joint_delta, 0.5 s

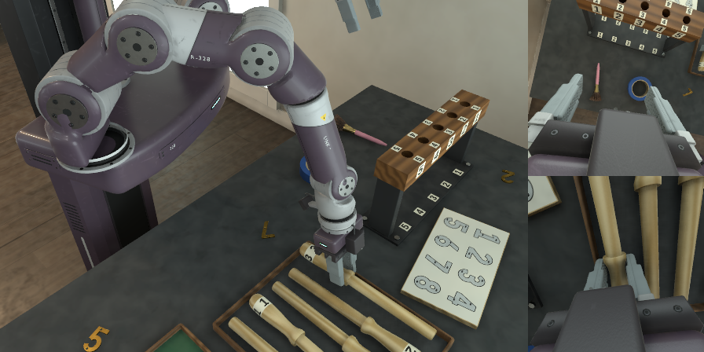R joints -20 50 35 76 -39 13 77, 491 -63 43, 21 -7 -98, -32 -95 0, 31. L joints 50 8 8 119 44 41 -98, 372 403 364, 49 -13 -86, -26 -96 0, 94. Torso joints 757. Base. Camera 575 -654 797, -30 69 -66, 92 40 0

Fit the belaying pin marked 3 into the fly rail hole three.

R500432449586579528419469 L499501500499500500501500
